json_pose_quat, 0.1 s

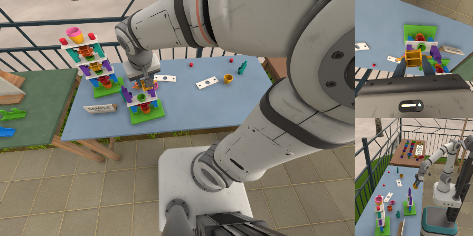R 386 243 307, 27 10 -96, -36 93 -1, 39. Base. Camera -11 145 704, 49 -4 -87, -8 -100 0
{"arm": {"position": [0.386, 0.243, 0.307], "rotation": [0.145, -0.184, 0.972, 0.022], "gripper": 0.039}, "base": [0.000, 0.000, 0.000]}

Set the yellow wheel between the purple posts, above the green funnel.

{"arm": {"position": [0.414, 0.280, 0.300], "rotation": [0.184, -0.130, 0.974, 0.024], "gripper": 0.031}}
